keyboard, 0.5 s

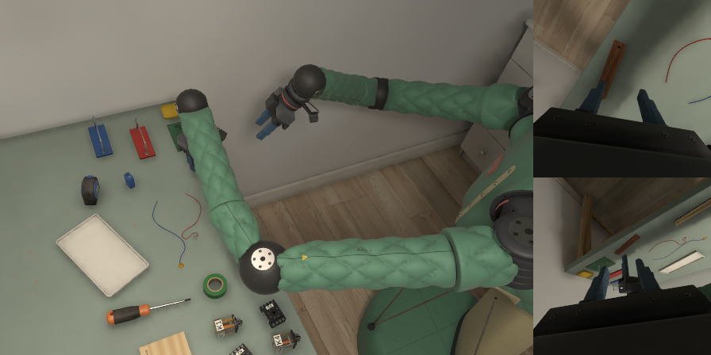R 64 1019 995, -55 83 -5, 5 -3 -100, 47. L -105 1138 963, 11 99 -9, -65 0 -76, 57. Camera 1988, 6 78 62, 100 -8 0

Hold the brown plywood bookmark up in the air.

R> d33 w64 k2 e18 l6 L> d13 f1 w20 e7
